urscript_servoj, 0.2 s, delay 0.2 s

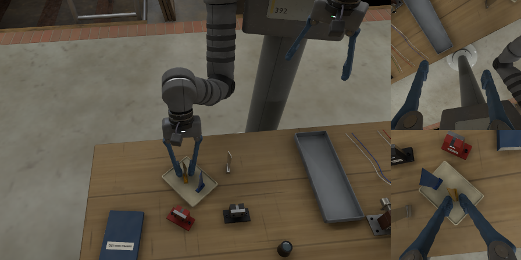R joints 21 -6 13 117 116 153 89, 537 -269 22, 39 10 -92, 25 -97 0, 16. L joints 109 24 -80 121 -105 118 -142, 338 34 281, 0 0 -100, -38 -93 0, 124. Camera 954 -163 770, -60 -11 -79, -16 99 -1
servoj([0.3635, -0.1131, 0.2347, 2.0411, 2.0190, 2.6622, 1.5508]) # right
rq_move(222) # right
servoj([1.9052, 0.4249, -1.3980, 2.1144, -1.8362, 2.0516, -2.4828]) # left
rq_move(0) # left

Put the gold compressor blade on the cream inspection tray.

servoj([0.3551, -0.0472, 0.2002, 2.0967, 1.9851, 2.7908, 1.5101]) # right
rq_move(183) # right
